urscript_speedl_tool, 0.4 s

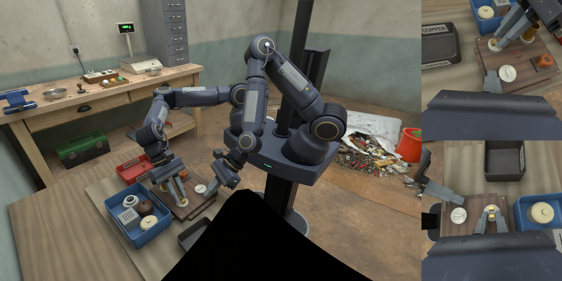R -116 529 494, 40 83 -40, -71 0 -71, 18. L -21 542 516, -63 73 -26, -39 0 92, 0. Base. Camera 591, -1 54 84, 100 2 0

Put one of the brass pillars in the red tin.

speedl(in_tool([0.014, 0.000, -0.020, 0.00, 0.00, 0.00]), a=5) # right
rq_move(255) # right
speedl(in_tool([-0.002, 0.000, 0.002, 0.00, 0.00, 0.00]), a=5) # left
rq_move(255) # left
set_base([0.000, 0.000, 0.000])
